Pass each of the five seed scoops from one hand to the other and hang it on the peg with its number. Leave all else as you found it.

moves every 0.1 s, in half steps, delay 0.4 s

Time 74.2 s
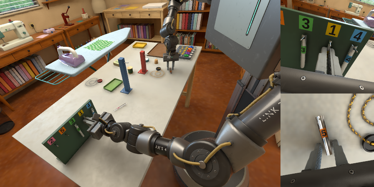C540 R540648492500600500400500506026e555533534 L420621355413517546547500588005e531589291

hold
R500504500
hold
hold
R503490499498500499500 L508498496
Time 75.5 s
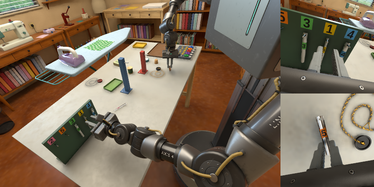C540 R537640486497600493401498511013e558530535 L427618353416516551551495586022e535589282

R449462396465514498500 L575420517524530491500
R448462393465512497500 L571418520524532491500
R449464394466510495500 L569420521522532491500
R450460398468508495500 L569418521520532490500
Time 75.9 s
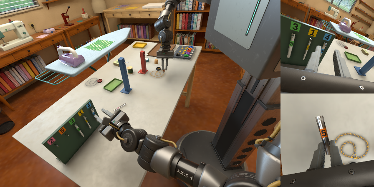C540 R524631465493596471403500524013e551531533 L443606352428508569566478572030e543586267

R450456398468506495500 L571416520521532488500
R454454400468504493500e442506465 L568424517519534487500
R454452400469502492500e443508464 L561436512517534487500
R453448402470500490500e446512460 L548450508517534487500
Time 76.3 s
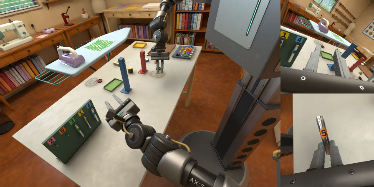C540 R514624443492586450405509531013e540533529 L459589356445500583577463552030e546581258

R453444404470500490500e447508459 L539462505517534487500
R454440406470498490500e447504457 L527476503511526491500
R455436409472496488500e450506455 L512488502506514496500
R457432409473494487500
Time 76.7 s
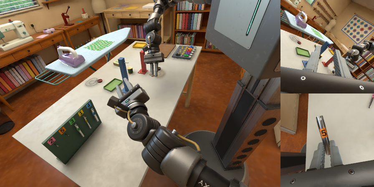C540 R503613419495571430407523530013e525536519 L474572360467491594583449524030e545575252

R458428412473492487500 L500500500
R457428416473490487500
R456430417474488485500
R465434423474488483500
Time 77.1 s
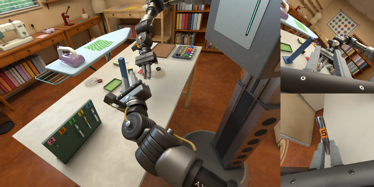C540 R493600399502555417410537522013e514537509 L478568360481486597582443508030e543574252

R475438430477488486500
R486448447482488490500
R495458460486490491500
R500474477492494493500
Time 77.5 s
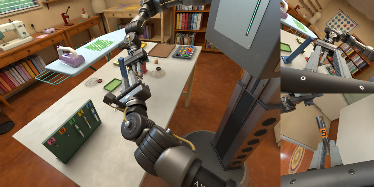C540 R484585381515538408413549506013e504539497 L478568360481486597582443508030e543574252

R501488492
hold
hold
hold
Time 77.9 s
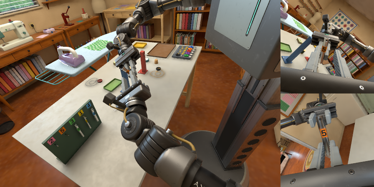C540 R481575370525525406418556493013e500541489 L478568360481486597582443508030e543574252

hold
L497498516500500500496
L493496533500498500500
L492496542
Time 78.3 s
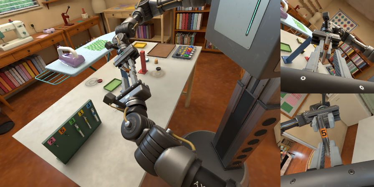C540 R482574370525524406418557493013e500541489 L478568360481486597582443508030e543574252

R500500500 L493496540
L495496528
L499496516
L500498506498498499500
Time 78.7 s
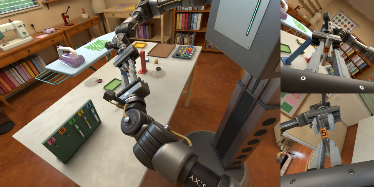C540 R482574370525524406418557493013e500541489 L477568365481486597582443508026e542575255

hold
hold
L500500500500500500474
hold
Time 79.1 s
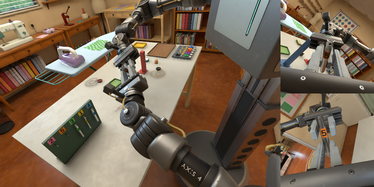C540 R481574370525524406418557493013e500541489 L476567370480486597582443508026e539576259

hold
hold
hold
hold
hold
